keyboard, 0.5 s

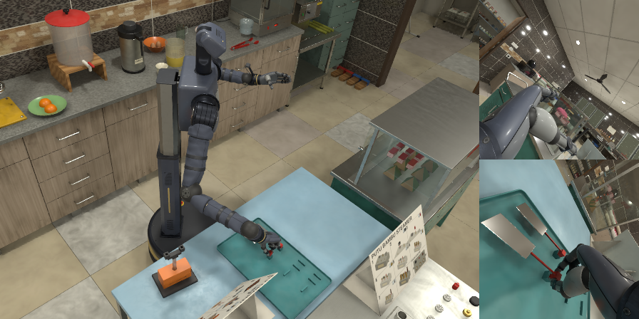R 270 1482 1054, 24 94 -25, 73 0 69, 4, tips 15 32 124, 16 58 126, 6 44 67, -10 41 59, -20 38 55. L 327 1138 1929, 51 -8 -86, -80 33 -50, 96, tips 15 12 123, 21 -106 124, 4 -106 125, -13 -107 122, -28 -104 102. Base. Camera 2308, 6 67 74, 100 -9 0

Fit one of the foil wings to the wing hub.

R> r43 x4
